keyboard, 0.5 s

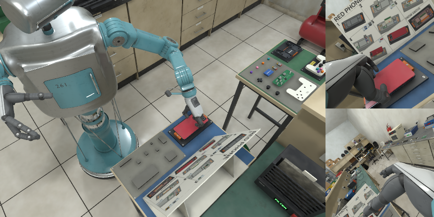R -344 502 349, 97 23 -9, -13 19 -97, 96, tips 15 -12 123, 21 106 124, 4 106 125. L 113 885 562, -8 99 -9, -65 1 76, 27, tips 16 -17 107, 16 -75 107, 6 -44 74. Base. Camera 930, -2 81 59, 100 2 0

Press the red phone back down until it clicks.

L> f20 i4 l5 x1
